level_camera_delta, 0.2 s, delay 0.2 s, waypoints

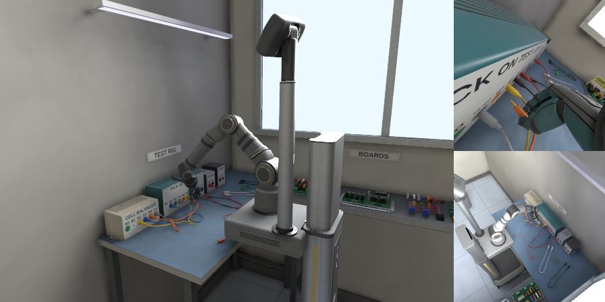R -184 573 1413, -16 99 4, 55 5 84, 6, tips 14 31 104, 17 51 105, 3 47 105. Base. Camera 625, 0 22 98, 100 2 0

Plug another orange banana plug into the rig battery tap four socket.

R491500503495484492494t501514495i500491497m500495498 B500500500
